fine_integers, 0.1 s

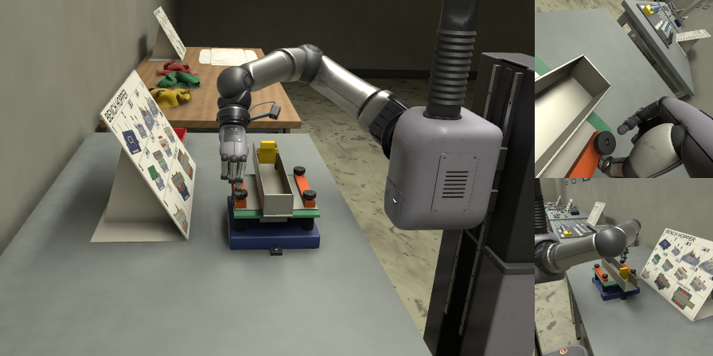R 421 -39 124, 0 -2 -100, 8 100 -2, 20, tips 13 17 104, 12 62 106, 6 37 62, -8 34 55. Base. Camera 476 884 522, -11 -92 -38, -99 10 4
42114,-3854,12443,-1307,-31347,266,1974,1275,1715,10421,1232,6203,10557,568,3694,6198,-825,3353,5518,0,0,0

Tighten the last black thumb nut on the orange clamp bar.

41836,-3785,11762,9117,-30027,73,1982,1257,1702,10420,1266,6190,10560,567,3687,6161,-828,3391,5497,-15,2,0
